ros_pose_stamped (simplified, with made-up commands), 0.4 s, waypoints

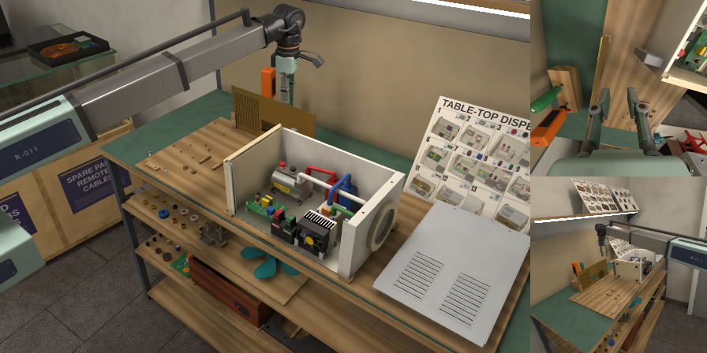R 919 -215 243, -1 0 -100, -95 -32 1, 28. Base. Camera -32 -926 829, 61 52 -60, 63 -77 -2
pose: {position: {x: 0.9188, y: -0.2153, z: 0.2432}, orientation: {x: 0.812, y: -0.584, z: -0.002, w: 0.002}}
gripper: {position: 0.0282}
base: {forward: 0.0000, left: 0.0000, turn_left: 0.000}

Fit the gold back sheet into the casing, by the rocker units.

pose: {position: {x: 0.9724, y: -0.1127, z: 0.2177}, orientation: {x: 0.707, y: -0.707, z: -0.001, w: -0.001}}
base: {forward: -0.0002, left: 0.0000, turn_left: 0.000}
